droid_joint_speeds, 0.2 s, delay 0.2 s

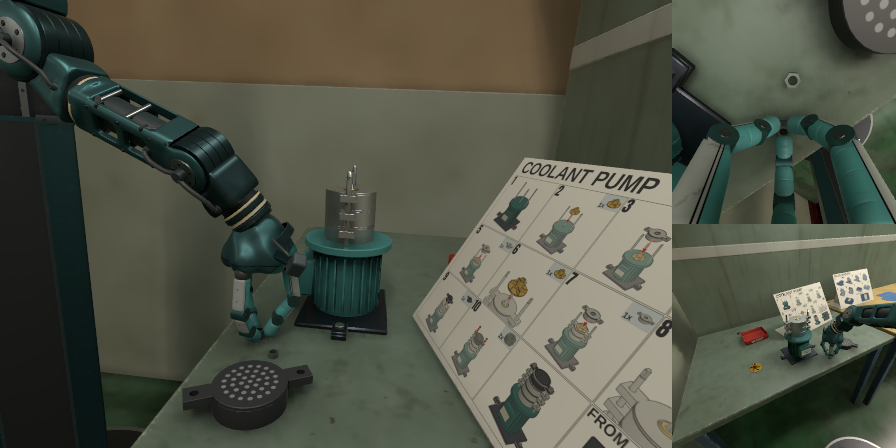R joints -29 9 59 28 -34 137, 399 213 16, 0 0 -100, -59 -81 0, 9, tips 0 -14 153, 11 6 153, -11 6 152. Torso joints 834. Base. Camera 811 -70 287, -67 70 -23, 71 70 5

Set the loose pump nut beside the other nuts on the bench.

[0.00, 0.00, 0.00, 0.00, 0.00, 0.00, 0.89, 0.000, -0.012, -0.001, 0.014, 0.009, -0.001, -0.016, 0.006, -0.001, 0.000, 0.000, 0.000, 0.00]
